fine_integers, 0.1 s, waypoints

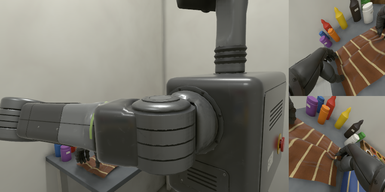R 578 -131 14, 1 6 -100, 99 10 2, 0, tips 17 49 120, 20 60 126, 4 57 124, -13 54 122, -28 56 109. L 547 68 38, 3 -5 -100, -99 -10 -2, 65, tips 15 -7 124, 21 -87 126, 4 -87 125, -13 -88 122, -28 -89 109. Base. Camera -144 422 448, 69 -70 -16, -71 -70 -3
57824,-13075,1444,-20840,-23052,-878,0,1700,4865,11997,2034,6015,12557,447,5678,12382,-1276,5372,12198,-2763,5612,10941,54747,6848,3753,23178,-20946,846,6490,1494,-682,12445,2132,-8662,12584,377,-8682,12526,-1270,-8768,12159,-2773,-8912,10882,0,0,0

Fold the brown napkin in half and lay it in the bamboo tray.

57757,-13236,1301,-20840,-23039,-778,0,1877,6711,10945,1975,4144,11820,482,5049,12081,-1277,5411,12200,-2759,5731,10940,54874,6969,1822,23049,-20945,864,6493,1500,-679,12445,2127,-8682,12583,382,-8673,12526,-1265,-8802,12156,-2764,-8921,10877,0,0,0
